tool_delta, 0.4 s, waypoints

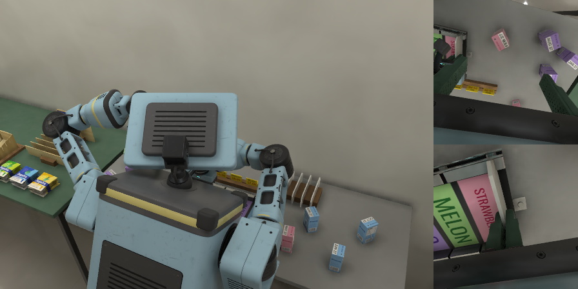R -104 1057 1076, 0 100 0, -90 -1 43, 3. L -282 832 1053, 0 100 0, -90 0 43, 110. Base. Camera 1104, -3 61 80, 100 5 0

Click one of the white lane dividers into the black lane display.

R500500498500500500517 L500500500 B500500500
